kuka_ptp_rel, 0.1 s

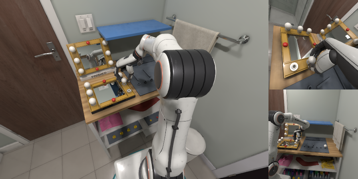R joints 16 11 98 20 77 -109, 603 -4 89, -1 5 -100, 57 82 4, 35, tips 21 38 176, 34 94 178, 9 95 177, -14 61 80, -31 59 72. Torso joints 335. Base. Head -20 45. Camera 18 129 584, 67 -24 -71, -34 -94 0

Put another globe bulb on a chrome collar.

GRIP(46.9)
SET_thumb({thumb_x -0.1, thumb_y -1.6, thumb_z 0.0})
SET_index({index_x 0.0, index_y 1.8, index_z 0.0})
SET_ring({ring_x 0.0, ring_y -1.0, ring_z 4.0})
